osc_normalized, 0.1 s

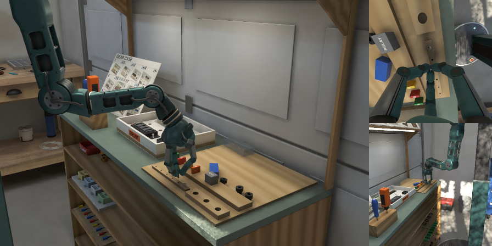R 400 -201 892, 0 -1 -100, -74 67 0, 5, tips 0 -10 152, 10 6 152, -9 5 152. Base. Camera -148 -1057 1389, 52 79 -32, 83 -56 -1

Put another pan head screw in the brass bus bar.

[0.077, 0.115, 0.050, 0.002, -0.001, 0.008, 1.00, 0.000, 0.000, 0.000, 0.000, 0.000, 0.000, 0.000, 0.000, 0.000, 0.000, 0.000, 0.000]
